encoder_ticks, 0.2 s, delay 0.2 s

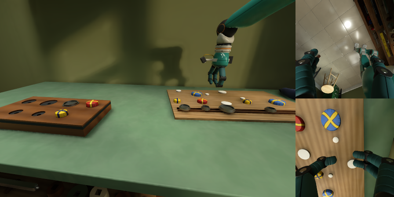R joints 67 107 -74 75 115 -66 31, 391 -661 50, 0 0 -100, 66 -75 0, 35, tips 0 -27 130, 12 25 130, -12 26 131. L joints -43 96 101 119 -61 115 -48, 271 425 312, 0 1 -100, 12 -99 -1, 126, tips 0 75 145, 12 -74 147, -12 -74 147. Torso joints 411. Base. Head -40 21. Camera 171 -60 199, 72 -60 -36, -64 -77 0
2807,3263,1209,2896,3358,1301,2395,35,0,-27,130,12,25,130,-12,26,131,1561,3138,3195,3401,1359,3358,1503,126,0,75,145,12,-74,147,-12,-74,147,411,0,0,2048,1593,2288

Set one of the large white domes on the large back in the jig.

2770,3244,1196,2777,3417,1299,2274,35,0,-26,129,12,24,130,-12,26,131,1561,3138,3195,3401,1359,3359,1503,126,0,75,145,12,-74,147,-12,-74,147,411,0,0,2048,1593,2288
